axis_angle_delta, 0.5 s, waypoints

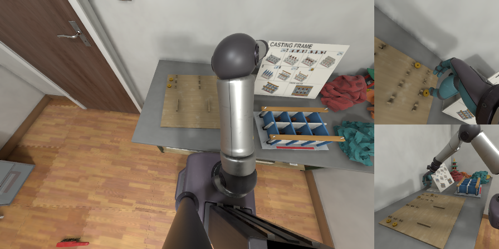R 669 -42 129, -1 0 -100, 100 4 -1, 38, tips 15 20 124, 24 73 125, 6 73 125, -10 40 66, -22 39 60. Base. Camera 4 163 671, 44 6 -90, 14 -99 0

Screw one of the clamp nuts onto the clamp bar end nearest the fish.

position: 6.7 6.3 -7.2; rotation: 0.02 -0.65 -0.76 0.7; thumb: 0.0 0.0 0.0; index: 0.0 0.0 0.0; middle: 0.0 0.0 0.0; ring: 0.0 0.0 0.0; little: 0.0 0.0 0.0
base: 0.0 0.0 0.0
